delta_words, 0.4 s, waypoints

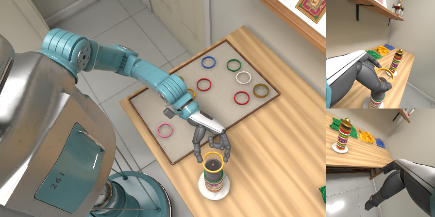R -98 814 -210, 0 100 0, 97 0 -24, 96, tips 15 -12 123, 21 106 124, 4 106 125. L 7 847 285, -3 61 -80, -100 0 3, 35, tips 16 -13 124, 14 -81 125, 6 -45 65. Base. Camera 1119, -14 87 47, 99 15 0

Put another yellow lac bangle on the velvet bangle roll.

R right 0 L down 53 tipaway 0 close 15t500494499i500506500m500500500
